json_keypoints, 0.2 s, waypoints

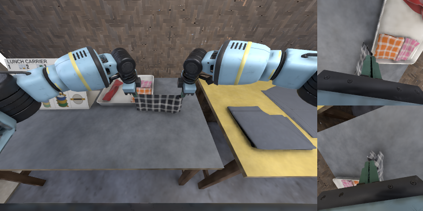R 633 -131 944, 29 1 -96, -96 -1 -29, 1. L 634 127 945, 29 -1 -96, 96 1 29, 2. Base. Head 0 46. Camera 197 0 1306, 70 0 -72, 0 -100 0
{"right": {"points": [597.9, -131.4, 1058.6, 642.8, -130.5, 946.8, 622.4, -130.6, 940.6]}, "left": {"points": [599.7, 127.2, 1059.8, 644.8, 126.6, 948.0, 623.8, 126.5, 941.7]}, "base": [0.0, 0.0, 0.000], "head": [0.001, 0.799]}

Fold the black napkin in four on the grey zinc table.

{"right": {"points": [587.7, -132.0, 1050.9, 633.9, -131.5, 939.7, 614.8, -131.5, 933.6]}, "left": {"points": [591.2, 127.9, 1051.6, 635.7, 127.6, 939.7, 616.5, 127.5, 933.9]}, "base": [0.2, -0.1, 0.000]}
